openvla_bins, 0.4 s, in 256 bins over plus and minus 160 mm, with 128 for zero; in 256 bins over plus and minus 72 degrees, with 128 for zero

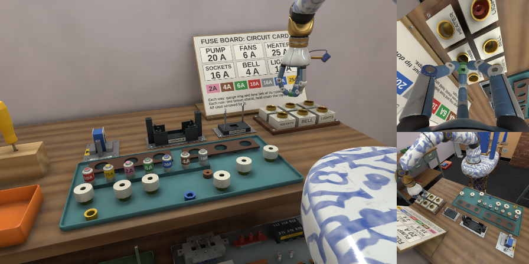R 323 -139 903, 3 91 41, -67 32 -67, 18, tips 0 -16 146, 15 9 146, -15 8 146. Base. Camera 371, -4 -90 -43

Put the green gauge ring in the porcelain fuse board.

128 130 129 128 129 128 5 128 128 128 128 128 128 128 128 128 128 128 128
